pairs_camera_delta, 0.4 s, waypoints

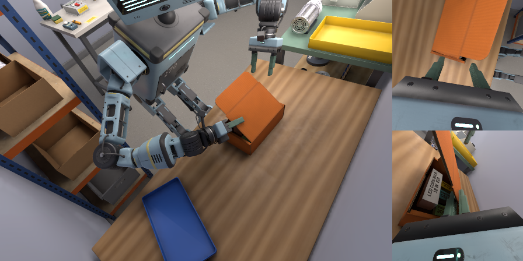R 163 -36 812, 86 -39 33, 25 -24 -94, 7. L 257 -235 848, 1 88 48, -74 -32 59, 61. Base. Camera 776, -20 -59 -78

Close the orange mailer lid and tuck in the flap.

R: position x=+0 y=+0 z=+0 rotation rx=+0.6 ry=-0.5 rz=-0.1 grip=-7 | L: position x=-55 y=+36 z=-51 rotation rx=+7.0 ry=+10.4 rz=-12.2 grip=+9 | base forward=+0 left=+0 turn_left=+0.0
